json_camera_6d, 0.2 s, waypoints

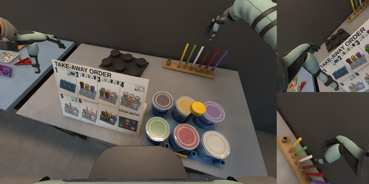R 368 -290 588, 0 55 83, 2 -83 55, 28, tips 13 19 105, 20 60 105, 6 60 105. L -294 -113 385, 0 55 83, -24 81 -54, 81, tips 13 24 95, 18 -102 96, 3 -103 97. Base. Head 0 52. Camera 583, 0 -55 -83
{"right": {"position": [0.368, -0.290, 0.588], "rotation": [-1.000, -0.015, 0.010, 0.017, -0.833, 0.553], "gripper": 0.028, "thumb": [0.013, 0.019, 0.105], "index": [0.020, 0.060, 0.105], "middle": [0.006, 0.060, 0.105]}, "left": {"position": [-0.294, -0.113, 0.385], "rotation": [0.970, 0.199, -0.137, -0.241, 0.809, -0.536], "gripper": 0.081, "thumb": [0.013, 0.024, 0.095], "index": [0.018, -0.102, 0.096], "middle": [0.003, -0.103, 0.097]}, "base": [0.000, 0.000, 0.000], "head": [0.000, 0.900]}

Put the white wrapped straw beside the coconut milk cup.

{"right": {"position": [0.367, -0.291, 0.588], "rotation": [-1.000, -0.015, 0.010, 0.018, -0.833, 0.553], "gripper": 0.028, "thumb": [0.012, 0.019, 0.105], "index": [0.020, 0.059, 0.105], "middle": [0.006, 0.059, 0.106]}, "left": {"position": [-0.294, -0.113, 0.385], "rotation": [0.970, 0.198, -0.137, -0.241, 0.809, -0.536], "gripper": 0.081, "thumb": [0.013, 0.024, 0.095], "index": [0.018, -0.102, 0.096], "middle": [0.003, -0.103, 0.097]}, "base": [0.000, 0.000, 0.001], "head": [-0.001, 0.900]}
